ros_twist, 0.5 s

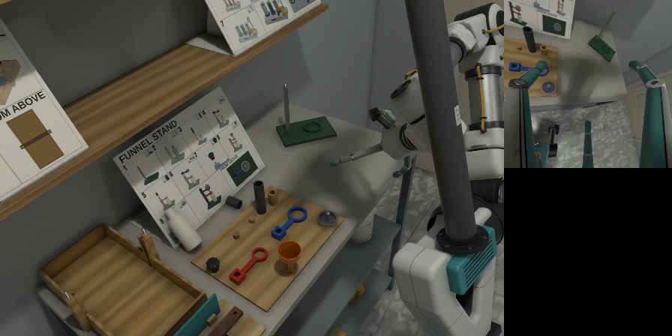R 405 -139 238, 68 -27 -68, -33 -94 4, 175, tips 0 -96 200, 83 48 200, -83 48 200. Base. Camera -93 603 925, 62 -47 -64, -67 -74 -10

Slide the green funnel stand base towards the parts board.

twist: {linear: {x: 0.154, y: -0.059, z: -0.052}, angular: {x: 0.62, y: -0.12, z: 0.02}}
gripper: {position: 0.145}
thumb: {thumb_x: 0.000, thumb_y: 0.039, thumb_z: 0.000}
index: {index_x: -0.032, index_y: -0.018, index_z: 0.001}
middle: {middle_x: 0.032, middle_y: -0.018, middle_z: 0.001}
cmd_vel: {linear: {x: 0.000, y: -0.001}, angular: {z: -0.001}}
